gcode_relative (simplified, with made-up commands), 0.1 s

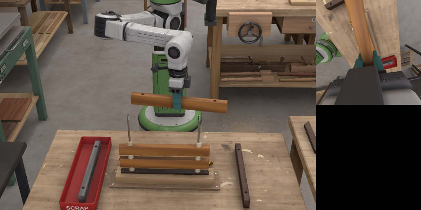R 827 64 1117, 0 1 -100, 99 -17 0, 28. Base. Camera 2206 86 1967, -85 -6 -53, -6 100 -2

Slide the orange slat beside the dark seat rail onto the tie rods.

G91 G1 X1.1 Y-14.7 Z-0.6 A-0.1 B-0.2 C2.5 S0.1
